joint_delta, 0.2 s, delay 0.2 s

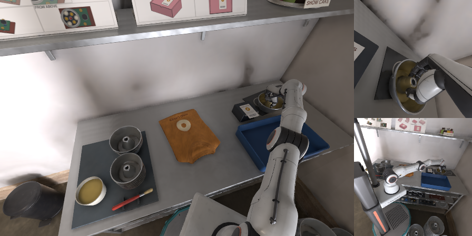R joints 7 80 20 -155 -42 144, 987 -82 922, 21 -25 -94, 89 44 8, 32, tips 21 38 176, 34 94 178, 9 88 177, -14 60 80, -31 59 73. Torso joints 583. Base. Head 26 50. Camera 13 190 1646, 58 28 -77, 44 -90 0

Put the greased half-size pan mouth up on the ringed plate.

R499520474498494505485t504526492i497479493m500495498r500500500l501500500 B500500500
